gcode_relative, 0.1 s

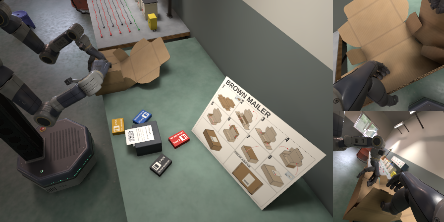R 487 -159 140, 17 50 -85, 27 80 53, 45, tips 15 17 125, 21 77 126, 4 78 125, -12 76 122, -28 78 109. L 461 20 28, -28 -17 -94, -96 4 28, 66, tips 15 -5 124, 21 -86 125, 4 -86 123, -12 -81 121, -28 -84 109. Base. Camera 517 -1041 838, 21 61 -77, 94 -33 0

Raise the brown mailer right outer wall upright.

T1 G91 G1 X-0.8 Y-17.3 Z-5.0 A0.4 B-0.1 C-1.6 S44.2
T1 M100 (ring) -1.0 0.9 0.0
T1 M100 (little) 0.0 1.9 0.0
T2 G91 G1 X0.0 Y0.0 Z0.0 A0.0 B0.0 C0.0 S64.6
